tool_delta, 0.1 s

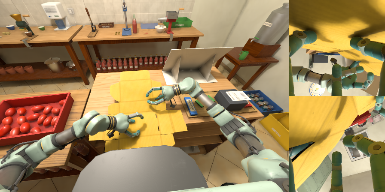R 30 491 436, -91 42 -1, -35 -77 -53, 36, tips 0 -38 147, 17 10 147, -18 10 147. L -40 534 296, 67 66 36, -71 40 59, 63, tips 0 32 144, 40 -20 147, -36 -21 146. Base. Camera 1416, 0 73 68, 100 0 0

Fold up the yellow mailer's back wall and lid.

R508515491498499476481t500502499i495497500m505497500 L509504505500502497513t500523504i498501500m500500500 B500500500
